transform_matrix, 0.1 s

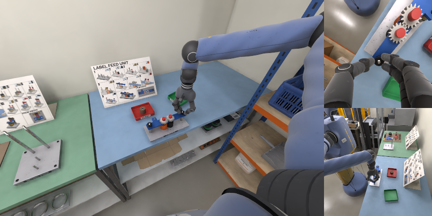R 625 -330 105, 0 0 -100, 77 64 0, 17, tips 0 -20 176, 15 17 177, -15 21 178. Base. Camera 133 -33 674, 68 -22 -70, -32 -95 0
matrix: -0.637 0.771 -0.003 0.625 0.771 0.637 0.002 -0.330 0.004 -0.001 -1.000 0.105; gripper: 0.017; thumb: 0.000 -0.020 0.176; index: 0.015 0.017 0.177; middle: -0.015 0.021 0.178
base: 0.000 0.000 0.000

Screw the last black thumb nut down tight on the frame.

matrix: -0.319 0.948 -0.003 0.625 0.948 0.319 0.004 -0.330 0.005 -0.002 -1.000 0.104; gripper: 0.001; thumb: 0.000 -0.012 0.173; index: 0.015 0.015 0.176; middle: -0.015 0.013 0.176
